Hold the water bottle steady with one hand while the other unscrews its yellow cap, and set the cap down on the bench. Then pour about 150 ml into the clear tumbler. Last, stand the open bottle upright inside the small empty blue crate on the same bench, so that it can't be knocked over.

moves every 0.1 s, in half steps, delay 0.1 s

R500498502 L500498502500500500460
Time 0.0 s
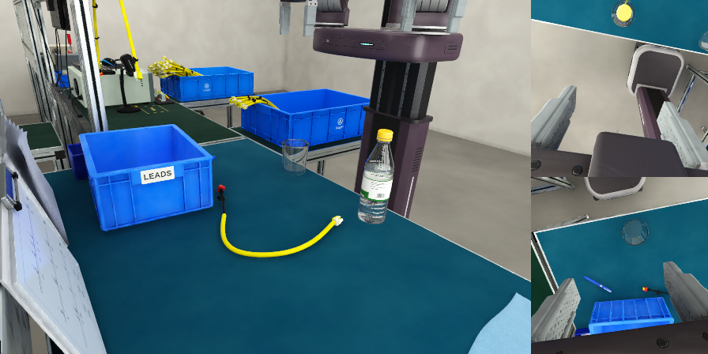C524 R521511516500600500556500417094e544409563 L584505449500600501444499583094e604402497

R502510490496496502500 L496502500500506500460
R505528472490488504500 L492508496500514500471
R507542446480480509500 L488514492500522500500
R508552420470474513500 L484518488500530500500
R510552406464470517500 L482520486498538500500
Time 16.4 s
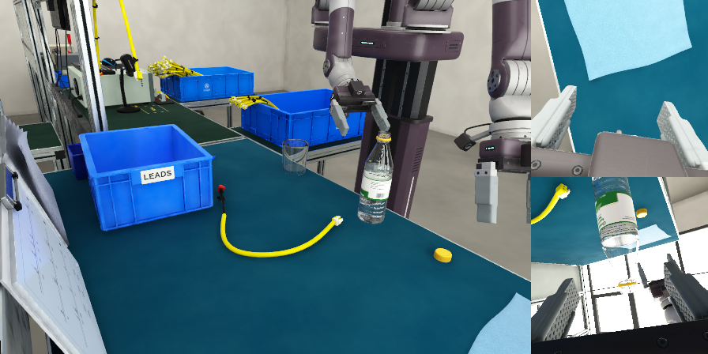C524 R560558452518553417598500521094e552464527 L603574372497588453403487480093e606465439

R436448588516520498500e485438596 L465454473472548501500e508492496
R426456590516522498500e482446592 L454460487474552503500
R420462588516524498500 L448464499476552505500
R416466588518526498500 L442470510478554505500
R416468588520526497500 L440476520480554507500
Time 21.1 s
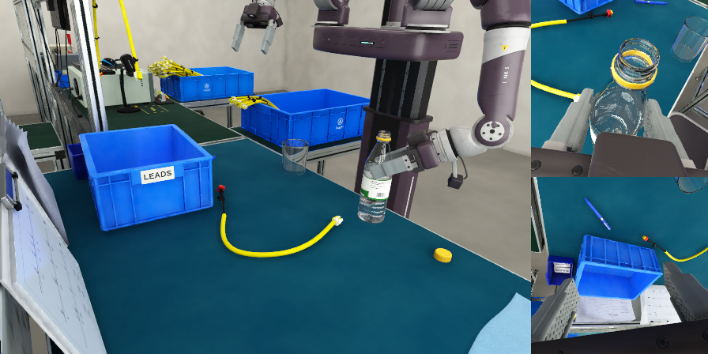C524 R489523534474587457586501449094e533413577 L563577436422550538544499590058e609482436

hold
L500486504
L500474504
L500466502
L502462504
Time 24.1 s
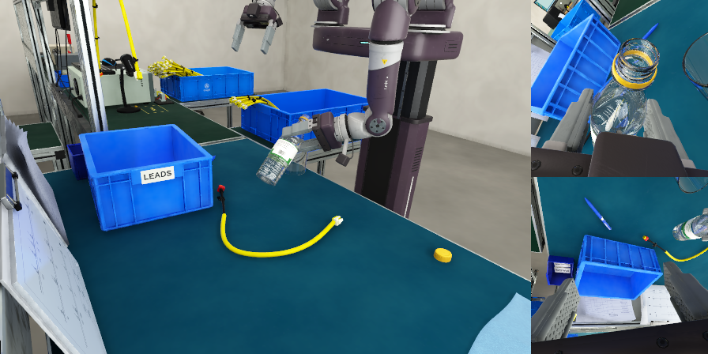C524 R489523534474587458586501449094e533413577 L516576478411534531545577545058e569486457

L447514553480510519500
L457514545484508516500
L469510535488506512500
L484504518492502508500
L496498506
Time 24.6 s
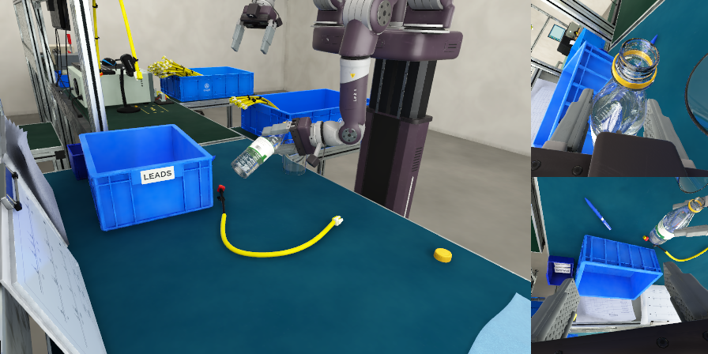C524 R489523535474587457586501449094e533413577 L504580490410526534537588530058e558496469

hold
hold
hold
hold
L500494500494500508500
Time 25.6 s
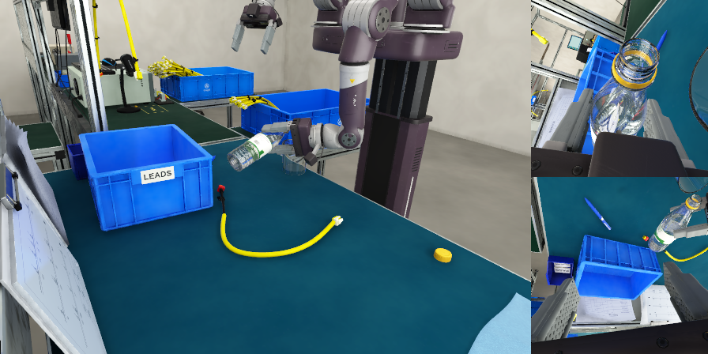C524 R489523534474587457586501449094e533413577 L503579489407518531524595518058e558499471

L500490500492500510500
L502492500492500510500
L502492500490500510500
L502492500490500510500
L502492502492500508500
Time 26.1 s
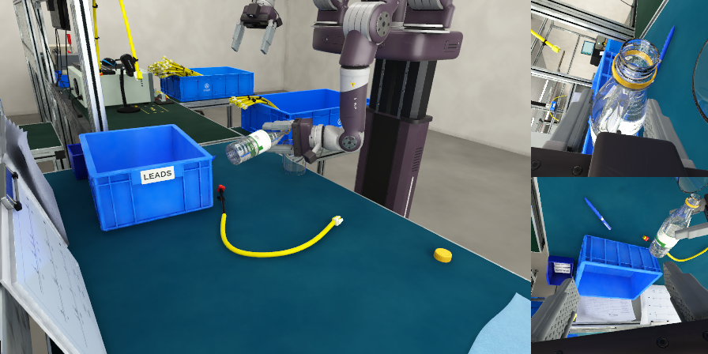C524 R489523534474587457586501449094e533413577 L503577489405512530515598510058e559501472

L502492502492500508500
L500492502494500508500
L500494502496500506500
L502496502496500504500
hold
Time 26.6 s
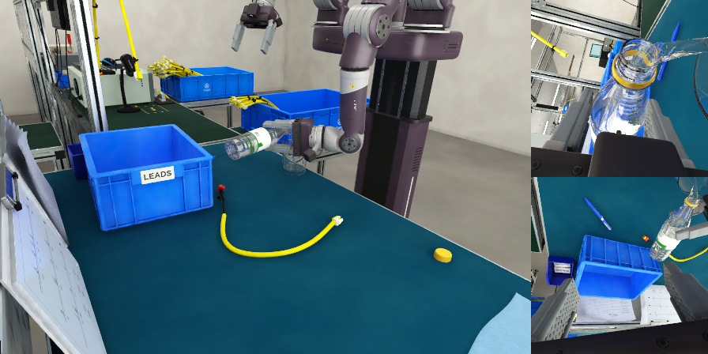C524 R489523535474587457586501449094e533413577 L502576489405508529510599505058e559503472

hold
hold
hold
hold
hold
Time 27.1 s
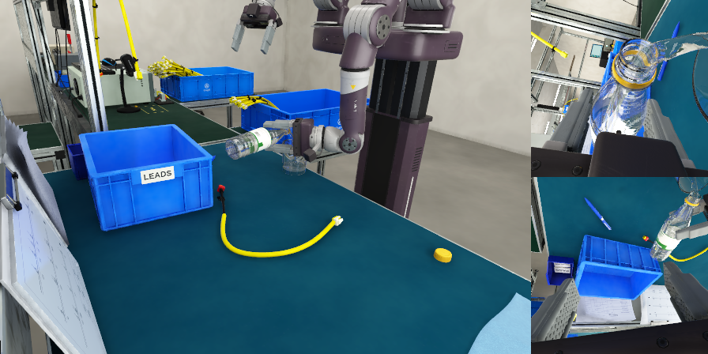C524 R489523534474587457586501449094e533413577 L503576489405508529509599504058e559503472

hold
hold
hold
hold
hold
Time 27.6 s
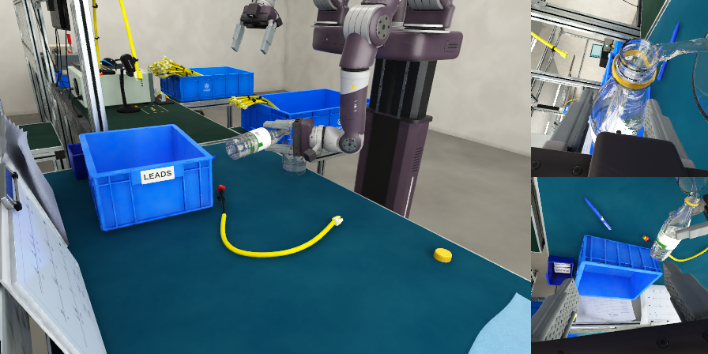C524 R489523534474587457586501449094e533413577 L503576489405508529509599504058e559503472

L502494500496500506500
L502492500494500508500
L502494502494500508500
L502494502494500506500
L502494502496500504500
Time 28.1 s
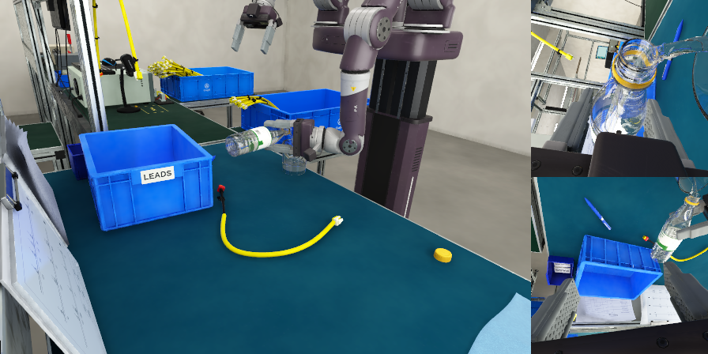C524 R489523534474587457586501449094e533413577 L503576489404504529505600501058e560504472

hold
L500496500498500502500
hold
hold
hold
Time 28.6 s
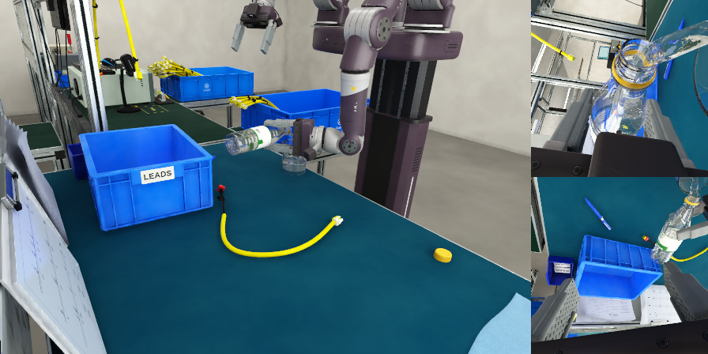C524 R489523534474587457586501449094e533413577 L503575489404504529504600499058e560504473

hold
hold
L502494502496500504500
L504492502494500506500
L504490502494500508500
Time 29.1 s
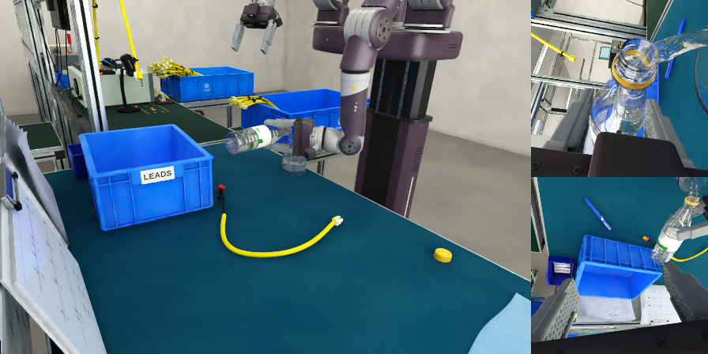C524 R489523535474587457586501449094e533413577 L503575489404503529503600498058e560504473

L502490502494500508500
hold
hold
hold
hold
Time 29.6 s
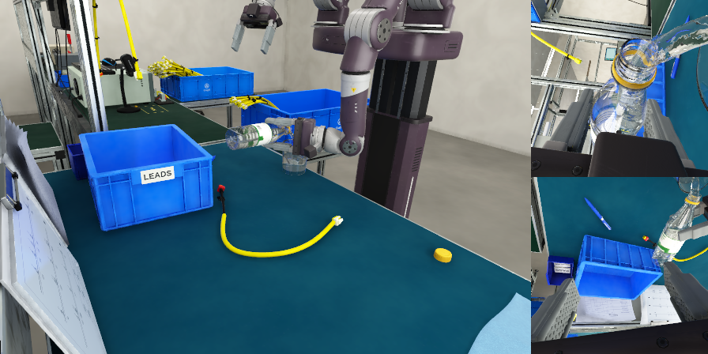C524 R489523535474587457586501449094e533413577 L503574489404500529499600495058e560505473

hold
L502494502496500504500
L502492502494500506500
L502494502
hold
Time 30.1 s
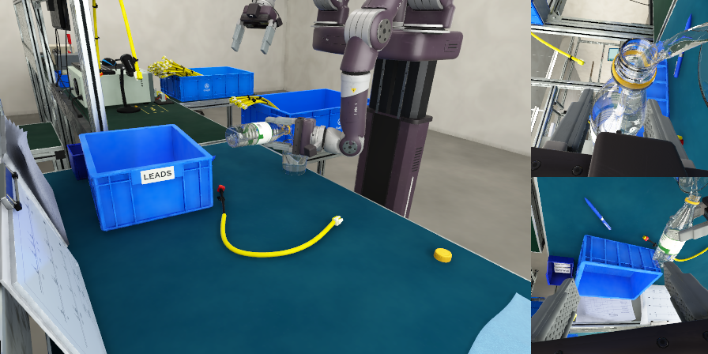C524 R489523535474587457586501449094e533413577 L503573489404499529497600493058e560505473

hold
hold
L502498502500500500500
L500506500508500492500
L500514498516500484500
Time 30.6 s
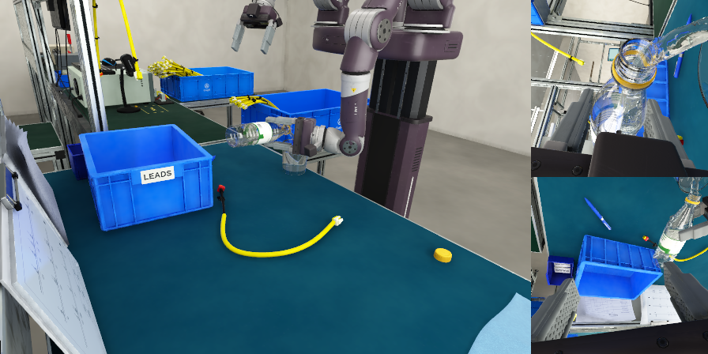C524 R489523535474587457586501449094e533413577 L503573489404500529498600494058e560505473

L500516498519500477500
L500514500523500475500
L502512502523500475500
L502510504523500475500
L500498502523498475500
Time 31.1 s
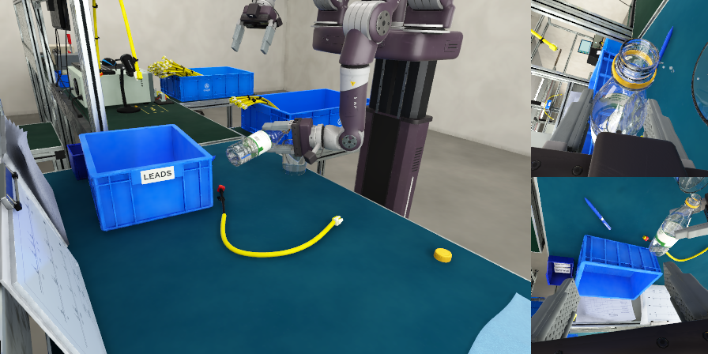C524 R489523534474587457586501449094e533413577 L503578489406515530521597515057e559501472

L494478498521494477500
L482452494520486481500
L472430491520480483500
L466422489520478485500
L462426487522478487500
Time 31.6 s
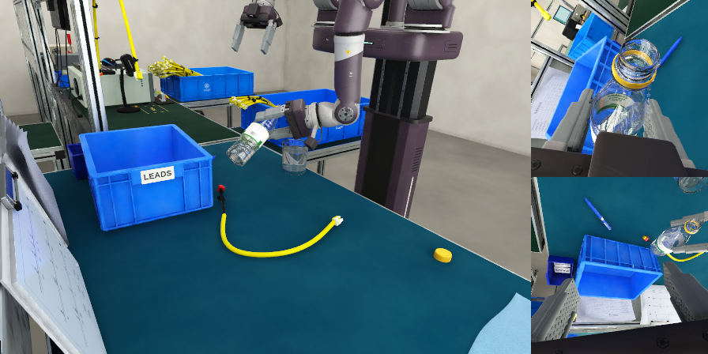C524 R489523534474587457586501449094e533413577 L498567487407530523537585539057e554484473

L458432485522478489500
L456438485522478489500
L456442485522476489500
L456446485522476489500
L454450483524478491500
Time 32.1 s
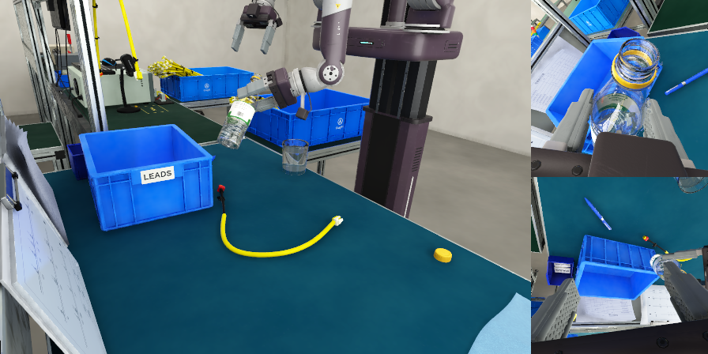C524 R489523534474587457586501449094e533413577 L486551483408539510536568564057e550462481

L452452483524478493500
L449456481524478493500
L447458481526476493500
L445464481524476495500
L443466481524478497500
